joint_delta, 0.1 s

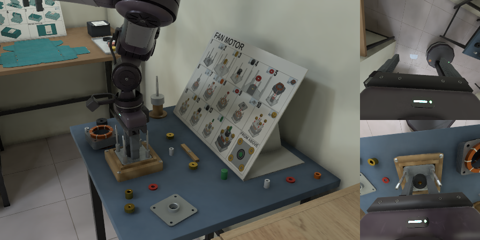R joints 84 57 -120 116 -59 -18 -19, 349 -235 43, 0 0 -100, 27 96 0, 33. L joints -9 123 4 111 -71 28 120, 401 424 309, 0 0 -100, 0 -100 0, 110. Torso joints 817. Base. Camera -92 -925 546, 59 67 -46, 75 -66 0

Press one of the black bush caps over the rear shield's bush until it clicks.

R497498499497502499498490 B500500500
